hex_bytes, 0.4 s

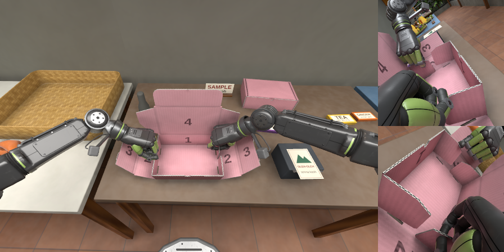R 115 548 362, -1 98 18, -100 0 -2, 0, tips 18 42 106, 19 56 108, 6 45 63, -10 43 55, -22 42 51. L -127 532 317, 28 95 -11, -96 28 -2, 0, tips 35 -67 100, 20 -42 64, 6 -40 64, -10 -37 59, -22 -37 55. Base. Head 0 49. Camera 594, 0 75 66, 100 0 0

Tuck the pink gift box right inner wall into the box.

800800800800800800FFF80080080080080080080080080080080080080080080073F82287F7FF8B37DFFFD80080F80D800800800800800800800800800800800800800800800800800
